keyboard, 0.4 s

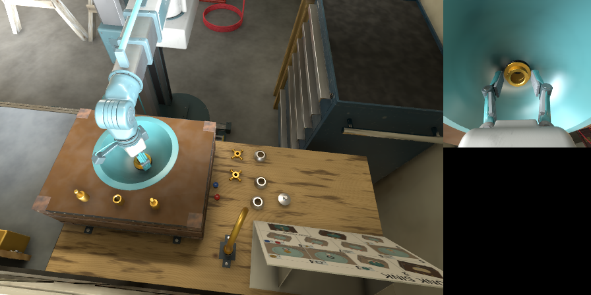R -233 704 355, 0 100 0, -69 0 73, 54. Camera 823, 3 87 49, 100 -3 0

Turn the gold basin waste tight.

> x40
